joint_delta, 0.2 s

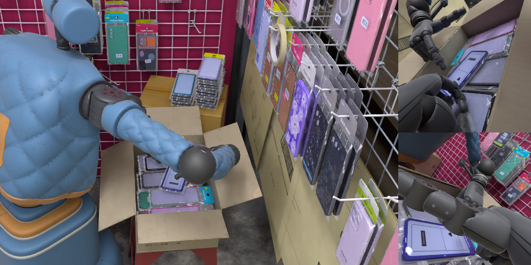R joints 98 91 -110 113 -38 48 80, 418 -336 602, 3 28 -96, 10 95 28, 44, tips 125 10 37, 29 101 125, 6 41 65, -13 37 59. L joints 69 4 -86 103 38 -56 16, 403 -178 555, 1 -10 -99, -17 98 -10, 0, tips 18 -41 106, 25 -60 108, 6 -44 69, -13 -41 61. Torso joints 93. Camera -500 -1155 1684, 61 52 -60, 68 -73 6

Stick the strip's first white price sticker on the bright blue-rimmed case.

R500500500500500500500501t501500500i500500500m500500500r500500500 L502502502506500496502500t500501501i500500500m500500500r500500500
